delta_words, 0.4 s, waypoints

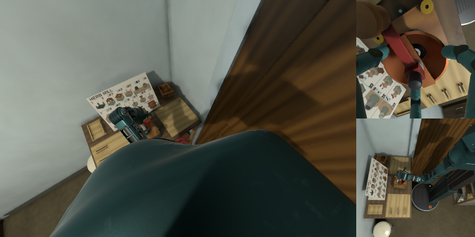R -228 690 306, -1 100 0, -42 -1 -91, 90, tips 0 -54 152, 46 26 152, -46 27 152. Base. Camera 1681, 0 89 45, 100 0 0

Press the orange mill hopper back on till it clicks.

R right 1 down 14 tipaway 0 open 1t500500500i500500500m500500500 B500500500
